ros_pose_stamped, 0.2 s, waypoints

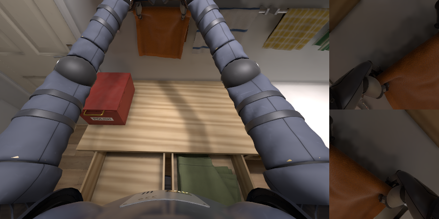R 855 -93 587, 62 -2 -79, 79 -2 62, 9, tips 15 33 124, 21 57 125, 4 58 125, -12 57 122, -27 59 109. L 865 126 582, 61 -2 -79, -79 2 -61, 6, tips 16 -39 122, 21 -58 124, 4 -61 124, -12 -58 122, -28 -60 109. Base. Head 0 52. Camera 126 0 731, 61 0 -79, 0 -100 0
right_pose: {position: {x: 0.8554, y: -0.0926, z: 0.5870}, orientation: {x: 0.679, y: 0.658, z: 0.225, w: 0.235}}
right_gripper: {position: 0.0095}
right_thumb: {thumb_x: 0.0151, thumb_y: 0.0331, thumb_z: 0.1242}
right_index: {index_x: 0.0208, index_y: 0.0572, index_z: 0.1254}
right_middle: {middle_x: 0.0038, middle_y: 0.0579, middle_z: 0.1254}
right_ring: {ring_x: -0.0122, ring_y: 0.0573, ring_z: 0.1219}
right_little: {little_x: -0.0273, little_y: 0.0592, little_z: 0.1094}
left_pose: {position: {x: 0.8647, y: 0.1258, z: 0.5816}, orientation: {x: -0.659, y: 0.679, z: -0.234, w: 0.223}}
left_gripper: {position: 0.0055}
left_thumb: {thumb_x: 0.0160, thumb_y: -0.0390, thumb_z: 0.1221}
left_index: {index_x: 0.0210, index_y: -0.0584, index_z: 0.1239}
left_middle: {middle_x: 0.0039, middle_y: -0.0607, middle_z: 0.1243}
left_ring: {ring_x: -0.0125, ring_y: -0.0577, ring_z: 0.1217}
left_little: {little_x: -0.0275, little_y: -0.0597, little_z: 0.1091}
base: {forward: 0.0000, left: 0.0000, turn_left: 0.000}
head: {pan: 0.001, tilt: 0.908}

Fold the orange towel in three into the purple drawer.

right_pose: {position: {x: 0.8517, y: -0.0924, z: 0.5848}, orientation: {x: 0.679, y: 0.658, z: 0.226, w: 0.235}}
right_gripper: {position: 0.0023}
right_thumb: {thumb_x: 0.0161, thumb_y: 0.0400, thumb_z: 0.1222}
right_index: {index_x: 0.0208, index_y: 0.0554, index_z: 0.1244}
right_middle: {middle_x: 0.0038, middle_y: 0.0565, middle_z: 0.1242}
right_ring: {ring_x: -0.0122, ring_y: 0.0541, ring_z: 0.1219}
right_little: {little_x: -0.0273, little_y: 0.0562, little_z: 0.1091}
left_pose: {position: {x: 0.8610, y: 0.1259, z: 0.5790}, orientation: {x: -0.659, y: 0.679, z: -0.234, w: 0.223}}
left_gripper: {position: 0.0000}
left_thumb: {thumb_x: 0.0161, thumb_y: -0.0428, thumb_z: 0.1206}
left_index: {index_x: 0.0210, index_y: -0.0565, index_z: 0.1236}
left_middle: {middle_x: 0.0039, middle_y: -0.0601, middle_z: 0.1241}
left_ring: {ring_x: -0.0125, ring_y: -0.0571, ring_z: 0.1217}
left_little: {little_x: -0.0275, little_y: -0.0591, little_z: 0.1091}
base: {forward: 0.0001, left: 0.0000, turn_left: 0.000}
